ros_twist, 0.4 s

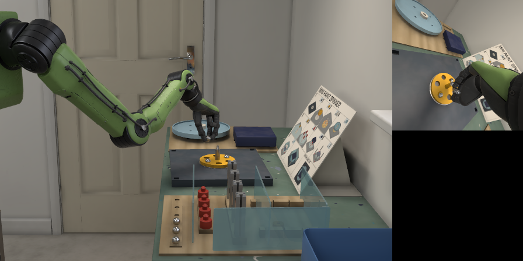R 632 -377 130, -7 -18 -98, 94 -35 0, 13, tips 15 33 124, 24 61 126, 6 61 126, -11 42 57. Base. Camera -974 -1027 627, 89 38 -27, 40 -92 1

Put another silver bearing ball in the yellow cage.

twist: {linear: {x: 0.090, y: 0.039, z: -0.060}, angular: {x: -0.11, y: 0.02, z: 0.39}}
gripper: {position: 0.000}
thumb: {thumb_x: 0.000, thumb_y: 0.000, thumb_z: 0.000}
index: {index_x: 0.000, index_y: 0.000, index_z: 0.000}
middle: {middle_x: 0.000, middle_y: 0.000, middle_z: 0.000}
ring: {ring_x: 0.000, ring_y: 0.000, ring_z: 0.000}
cmd_vel: {linear: {x: 0.000, y: 0.000}, angular: {z: 0.000}}
